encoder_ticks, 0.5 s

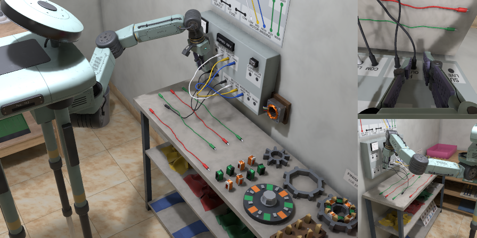R joints -55 103 73 88 -94 -93 -40, 816 92 193, 28 0 -96, -8 100 -3, 24. Torso joints 610. Base. Camera -186 -1264 1223, 42 66 -62, 85 -53 1
1417,3219,2883,3047,982,985,1598,24,610,0,0,2048

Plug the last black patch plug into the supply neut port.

1302,3222,2859,3117,920,960,1292,40,610,0,0,2048
